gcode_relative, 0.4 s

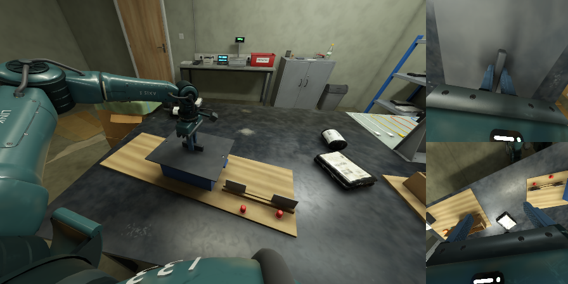R 327 -384 479, 0 0 -100, 0 100 0, 110. L 497 246 144, 1 -1 -100, -100 4 -1, 16. Base. Head 19 38. Camera 111 28 502, 75 26 -62, 32 -95 0

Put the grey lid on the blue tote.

T2 G91 G1 X-0.3 Y-0.1 Z-18.2 A0.0 B0.0 C0.0 S0.0
